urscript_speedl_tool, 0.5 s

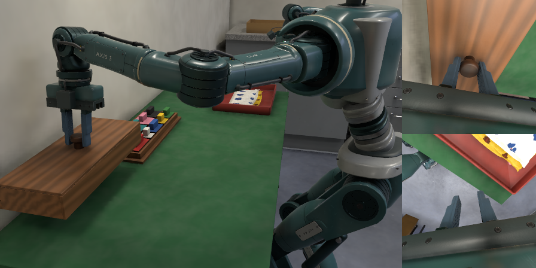R 338 350 1460, 0 100 0, -55 0 83, 31. L -270 341 758, -3 99 -13, 97 0 -25, 31. Base. Camera 490, 0 40 92, 100 0 0

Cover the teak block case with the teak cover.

speedl(in_tool([0.000, 0.000, 0.000, 0.00, 0.00, 0.00]), a=5) # right
rq_move(183) # right
speedl(in_tool([0.086, -0.002, -0.013, 0.00, 0.00, 0.00]), a=5) # left
rq_move(255) # left
set_base([0.000, 0.000, 0.000])
